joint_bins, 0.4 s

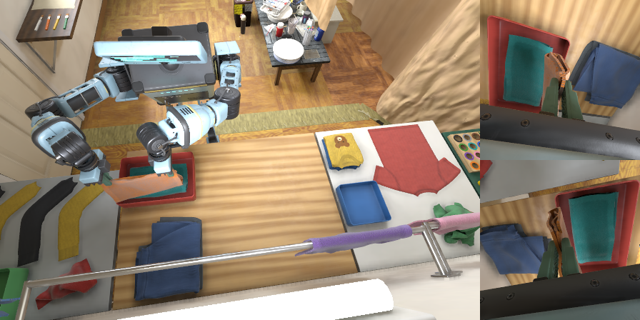R joints 142 42 -84 84 98 -105 -47, 575 -273 1050, 11 1 -99, -99 0 -11, 8. L joints 142 -5 -83 54 97 -102 -30, 577 -50 1049, 11 0 -99, 99 0 11, 7. Torso joints 320. Base. Camera 941 131 1835, -42 9 -90, 18 98 2

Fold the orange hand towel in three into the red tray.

124 130 127 131 125 132 130 10 124 127 127 126 125 132 124 14 128 128 128 128
